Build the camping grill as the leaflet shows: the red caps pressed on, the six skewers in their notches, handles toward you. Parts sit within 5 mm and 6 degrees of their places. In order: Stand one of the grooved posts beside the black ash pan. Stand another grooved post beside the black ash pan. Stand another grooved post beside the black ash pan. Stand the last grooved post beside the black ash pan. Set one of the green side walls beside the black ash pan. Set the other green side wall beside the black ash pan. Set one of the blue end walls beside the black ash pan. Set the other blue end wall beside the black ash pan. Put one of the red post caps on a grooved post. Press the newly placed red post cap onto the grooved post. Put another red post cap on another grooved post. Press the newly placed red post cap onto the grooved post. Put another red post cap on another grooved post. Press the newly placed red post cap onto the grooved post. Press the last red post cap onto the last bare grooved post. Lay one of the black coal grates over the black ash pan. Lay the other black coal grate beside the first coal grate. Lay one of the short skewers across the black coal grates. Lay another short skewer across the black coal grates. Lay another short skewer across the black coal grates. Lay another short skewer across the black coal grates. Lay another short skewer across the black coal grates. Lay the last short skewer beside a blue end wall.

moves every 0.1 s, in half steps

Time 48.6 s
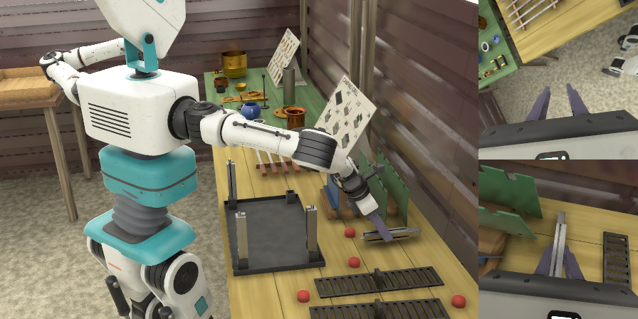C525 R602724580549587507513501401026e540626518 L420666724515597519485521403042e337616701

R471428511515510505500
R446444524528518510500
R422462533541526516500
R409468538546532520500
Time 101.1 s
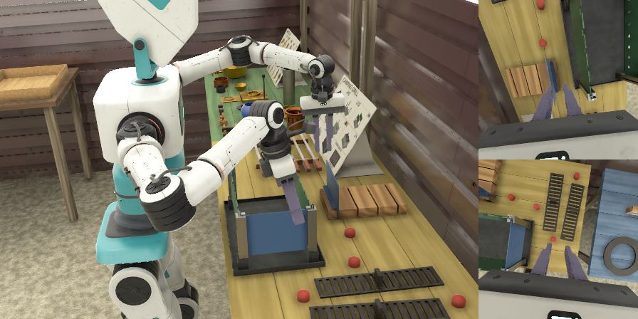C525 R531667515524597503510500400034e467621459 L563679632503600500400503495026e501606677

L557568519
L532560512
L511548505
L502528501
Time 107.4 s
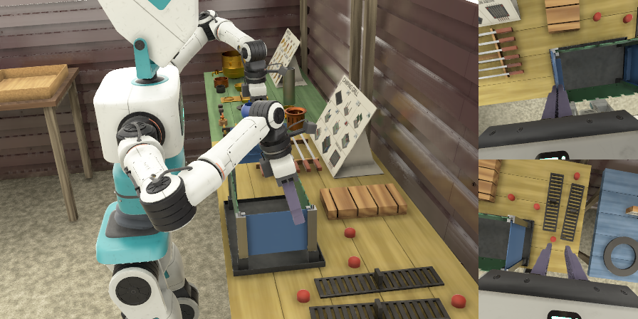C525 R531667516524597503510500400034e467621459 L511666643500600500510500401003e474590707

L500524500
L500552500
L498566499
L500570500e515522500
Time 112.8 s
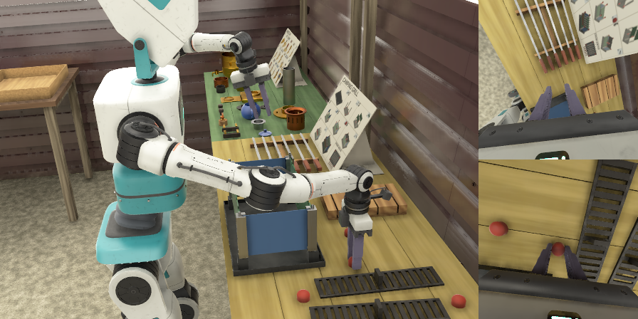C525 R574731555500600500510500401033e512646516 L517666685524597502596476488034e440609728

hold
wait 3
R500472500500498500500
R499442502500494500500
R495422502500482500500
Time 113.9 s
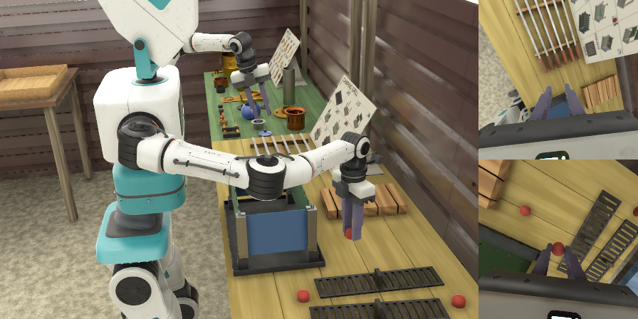C525 R571705556501600500546499411033e513634508 L517666685524597502596476488034e440609728

R481410504501434503500
R481412504499436502500
R479418504499436502500
R462438507499436502500
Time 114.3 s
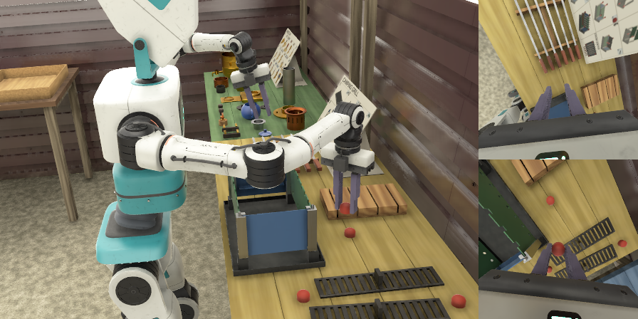C525 R566686557500600500584500445032e512625505 L517666685524597502596476488034e440609728

R442460512499436502500
R431474513499436502500
R428478514501440503500
R438484512501450503500
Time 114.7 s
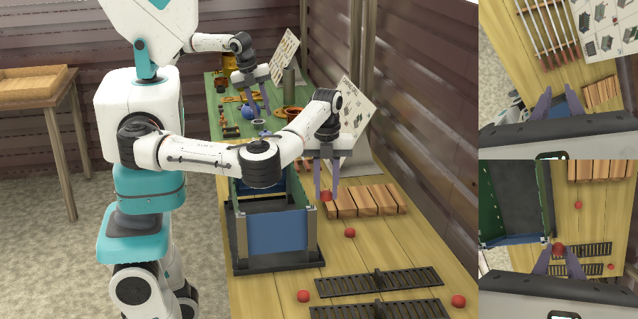C525 R552678559500600500600499491032e510623498 L517666685524597502596476488034e440609728

R455494508499464502500e494492489
R475516507499480502500
R489532504502490501500
R497524501
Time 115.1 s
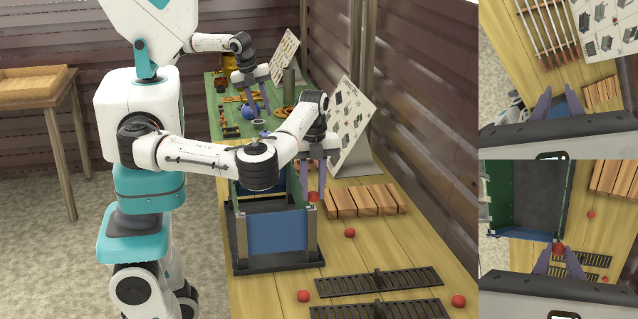C525 R545680561500600499600500510032e509623496 L517666685524597502596476488034e440609728

hold
R500500500
hold
hold
R500504500
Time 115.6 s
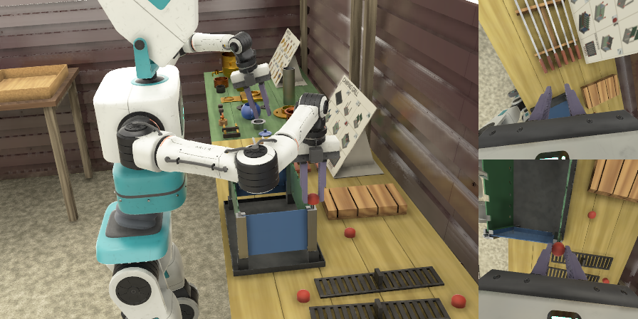C525 R545682561500600500599500510032e509624496 L517666685524597502596476488034e440609728

R500510500
R500512500
R500512500
R500512500
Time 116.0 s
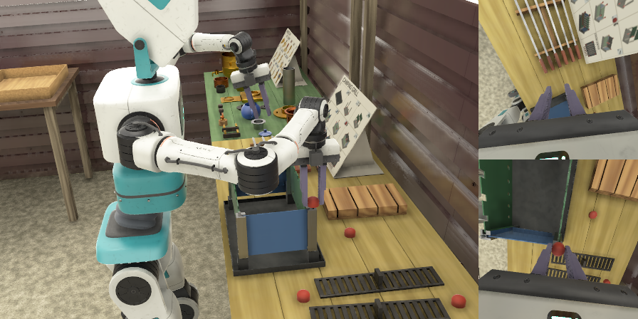C525 R545685561500600500599500510032e509625496 L517666685524597502596476488034e440609728

R500510500
R500510500
R500512500
R500512500
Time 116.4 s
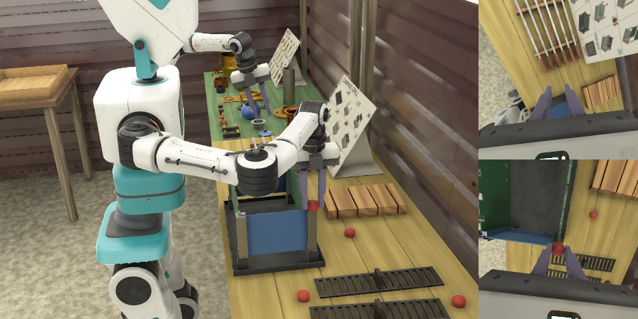C525 R545687561500600500599500510032e508626496 L517666685524597502596476488034e440609728

R500510500
R500500500
hold
hold
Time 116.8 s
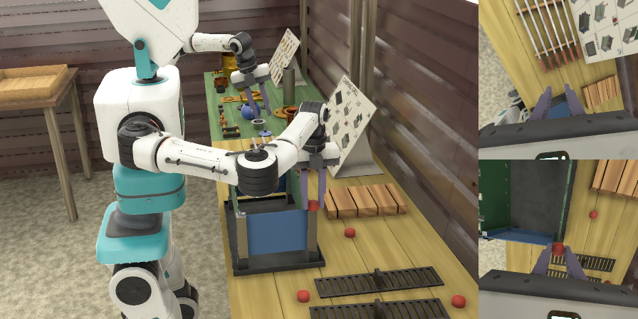C525 R545687561500600500599500510032e508626496 L517667685524597502596476488034e440609728

hold
hold
hold
R499500497500500500514
hold
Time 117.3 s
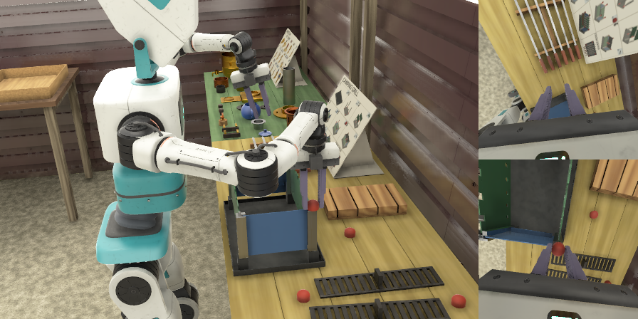C525 R545687561500600500599500510032e508626496 L517666685524597502596476488034e440609728

R500500500
hold
hold
hold
R500490500
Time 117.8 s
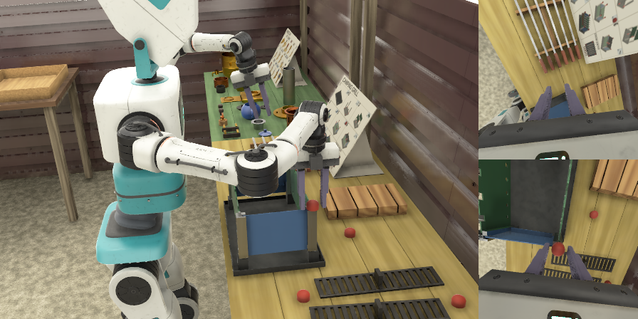C525 R545687561500600500599500510046e508626496 L517666685524597502596476488034e440609728

R500468500497502501500
R500462500497502501460
R500480500500500500460
R500498500500500500460
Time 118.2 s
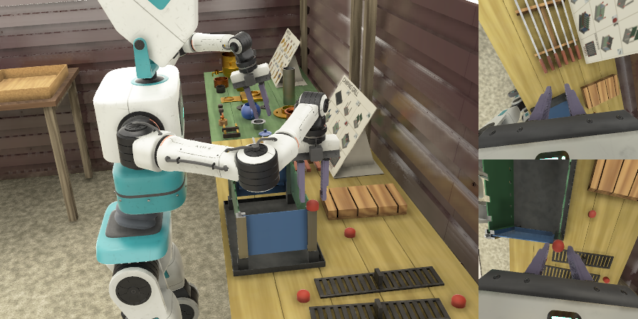C525 R545681561500600499600500509046e509624496 L517666685524597502596476488034e440609728

R501502498500500500500
R500502500500500500460
R500500500500500500477
R500500500
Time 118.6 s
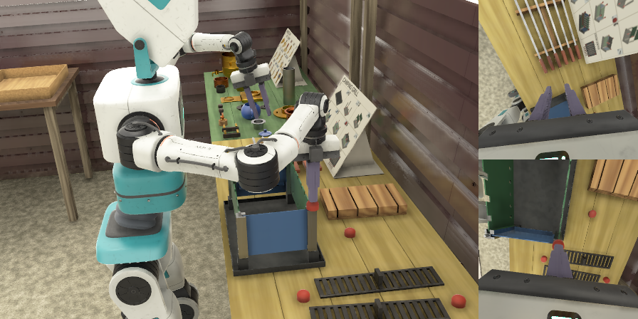C525 R545681560500600499600500509000e509624496 L517666685524597502596476488034e440609728

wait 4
R500502500
R500506500
R500510500
R500512500
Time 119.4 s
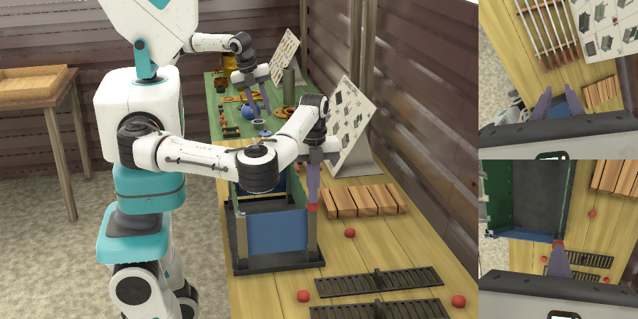C525 R545682560500600499600500509000e509624496 L517666685524597502596476488034e440609728

R498514499
R498520499
R498524499
R499528497
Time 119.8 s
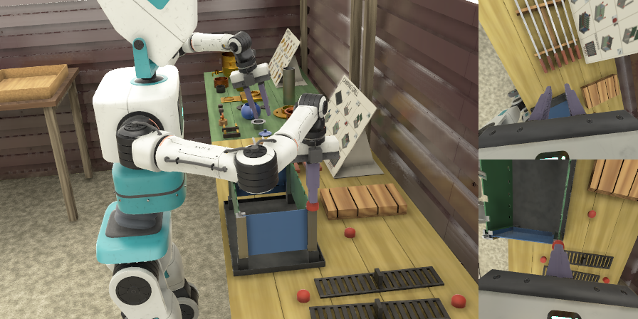C525 R545682561501600499600499509000e509624496 L516666685524597502596476488034e440609728

R499534497
R499538497
R499542497
R499546497
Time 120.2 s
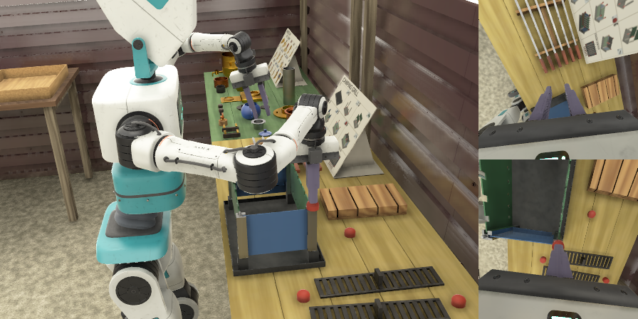C525 R545682561501600500600499509000e509624496 L516666685524597502596476488034e440609728

R504504500500500500500
R501504498499500502500
hold
hold
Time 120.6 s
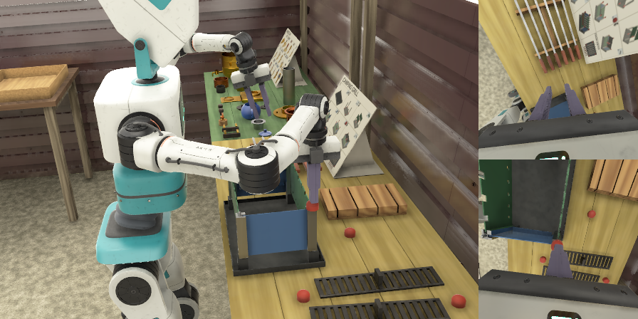C525 R546682561500600499600500509000e509624496 L517667685524597502596476488034e441609728

L500500500
hold
R498502499499500502540
R496490494501502503540
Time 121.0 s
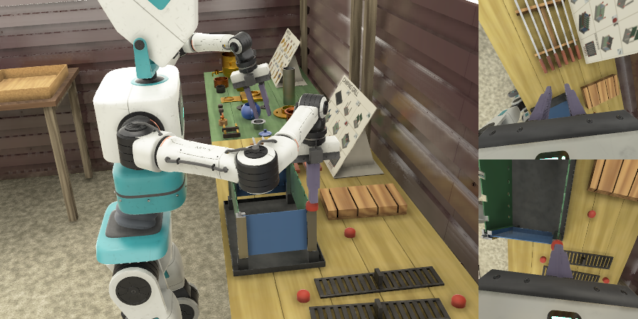C525 R545682561500600499600500509000e509624496 L517666685524597502596476488034e440609728

R495476487502504501540
R492488473506510496540
R486520457511516496540
R483548440515522496529
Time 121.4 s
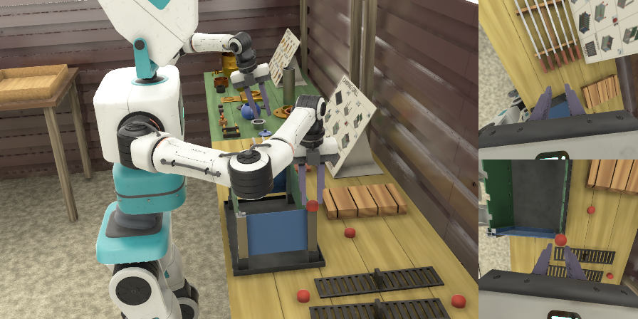C525 R544681556502600503600498504032e504625488 L517667685524597502596476488034e440609728

R481562428519526496500
R479568423521530496500
R479570423521530496500
R479572423521528496500
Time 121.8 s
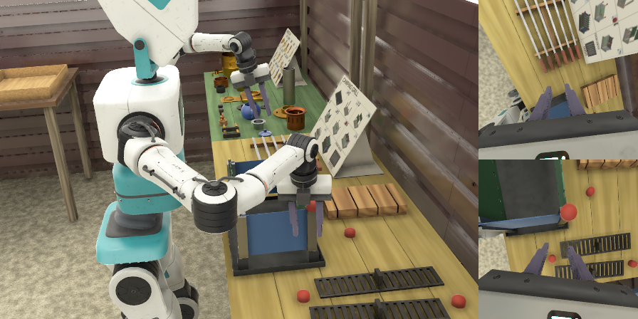C525 R539697538508598518598496479050e484631469 L517666685524597502596476488034e440609728

R479570425521528498500
R481568435518524499500
R486566448515518500500
R492558468508512501500
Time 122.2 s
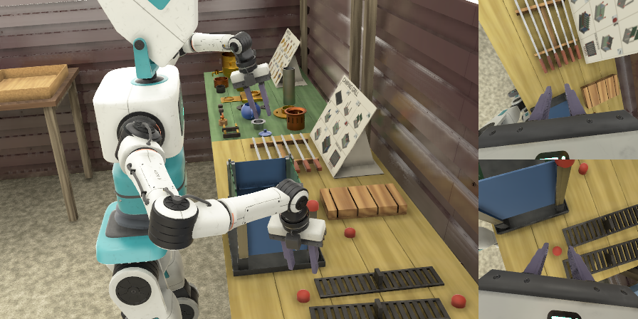C525 R535712524513594530592499462050e467632460 L517666685524597502596476488034e440609728

R497548488504506502500
R499530497
hold
hold
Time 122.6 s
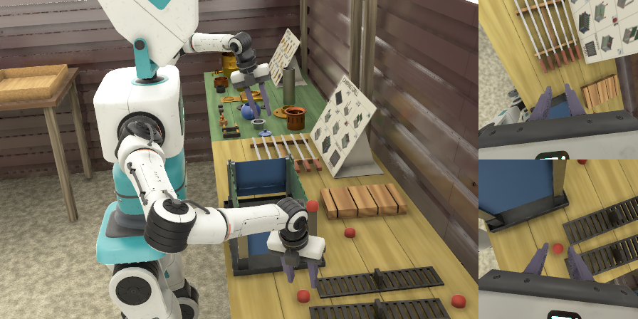C525 R534719522513594531591501459050e466633460 L517667685524597502596476488034e440609728

R501524498499500497500
R501548498
R501554498
R500546500
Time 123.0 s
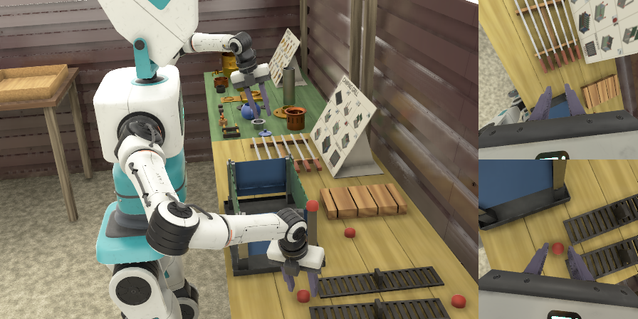C525 R535727521514594531591500459050e468636461 L517667685524597502596476488034e440609728

R500526500
hold
hold
R500498500500500500460
R500500500500500500460
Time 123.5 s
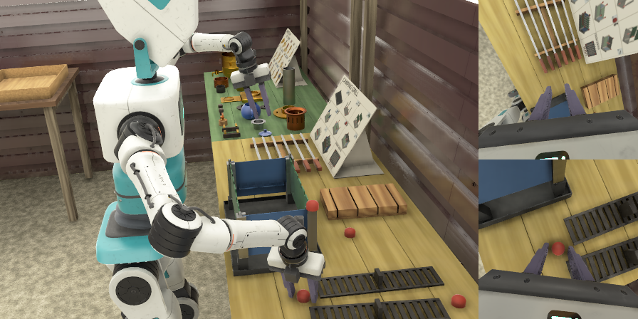C525 R535730521514594531591500459050e468637461 L517667685524597502596476488034e440609728

R500500500500500500460
hold
R500500500500500500460
R500500500500500500490
R500500500500500500490
R500500500500500500490
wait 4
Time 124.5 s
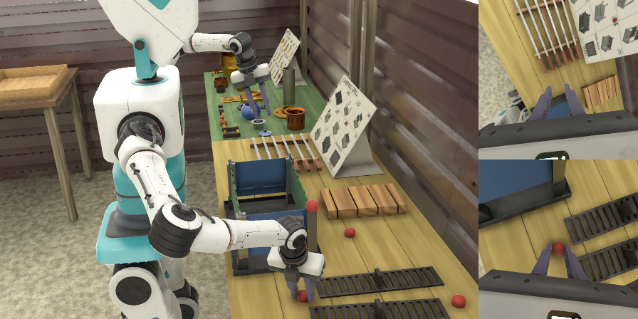C525 R535730521514594531591499459032e468637461 L517667685524597502596476488034e440609728

R499472502500498500500
R496442505498494499500
R483430514496482500500e494472493
R468430527493466501500
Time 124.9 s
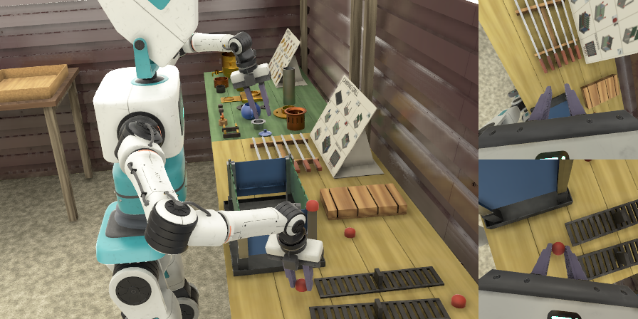C525 R533720523513594531594498466032e467633460 L517667685524597502596476488034e440609728

R457432538491450500500
R447434546491440500500
R443434549492436503500
R443434549494434504500
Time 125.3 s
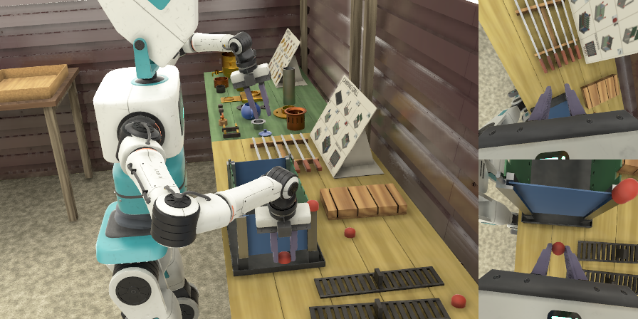C525 R523707531502596527600497502032e470631461 L517667685524597502596476488034e440609728

R445434550497434503500
R445436550500434504500
R443436549501434507500
R443434549503436508500
